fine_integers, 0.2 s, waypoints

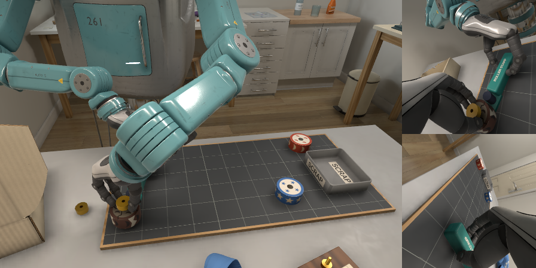R 405 143 31, 44 4 -90, -8 100 1, 21, tips 14 28 124, 21 64 125, 3 64 124. L 529 153 62, 0 0 -100, 34 94 0, 26, tips 15 -26 125, 24 -67 125, 6 -67 125. Base. Camera 837 342 451, -81 -11 -58, -14 99 1
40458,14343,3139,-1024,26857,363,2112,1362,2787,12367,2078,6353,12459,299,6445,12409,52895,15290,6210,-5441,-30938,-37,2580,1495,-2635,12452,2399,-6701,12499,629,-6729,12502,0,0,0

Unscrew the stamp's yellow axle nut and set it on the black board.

40481,14031,1648,-971,27024,292,640,2131,7074,10118,2013,3497,11113,421,5058,11831,52939,15340,6214,-9825,-29840,-38,2155,1487,-2869,12447,2399,-6301,12499,629,-6329,12502,-22,47,0
